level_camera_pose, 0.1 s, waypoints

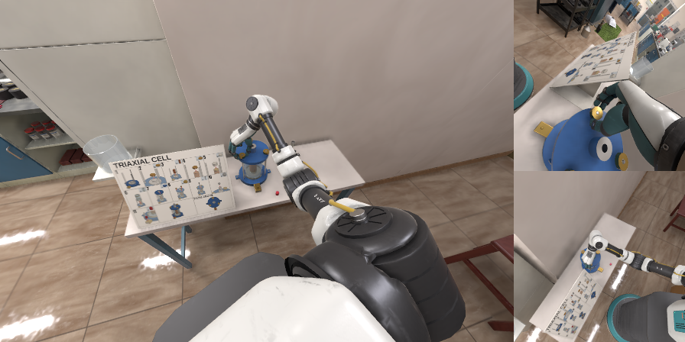R -63 521 526, 0 100 0, -96 0 -29, 25, tips 15 27 125, 24 68 125, 6 66 125, -10 40 66, -21 39 59. Base. Head -35 50. Camera 714, 0 77 64, 100 0 0
R484630381500600500404500471025t500500500i500500500m500500500r500500500l500500500 B500500500 E500500

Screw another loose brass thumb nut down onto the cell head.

R484631381500600500404500472006t503524491i499490497m499491496r500500497l500500497
